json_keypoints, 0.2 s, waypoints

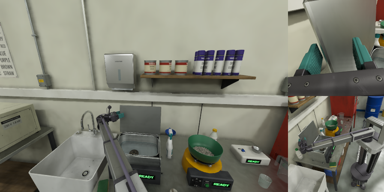R 826 -377 390, -29 -95 9, -95 29 9, 60. Base. Camera 22 105 831, 69 -66 -28, -69 -72 0
{"arm": {"points": [860.3, -262.9, 378.7, 863.9, -389.1, 386.3, 787.9, -365.6, 393.3]}, "base": [0.0, 0.0, 0.000]}

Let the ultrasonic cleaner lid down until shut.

{"arm": {"points": [843.5, -256.2, 380.6, 839.7, -379.8, 394.5, 776.6, -360.2, 394.6]}, "base": [-0.1, -0.1, 0.000]}
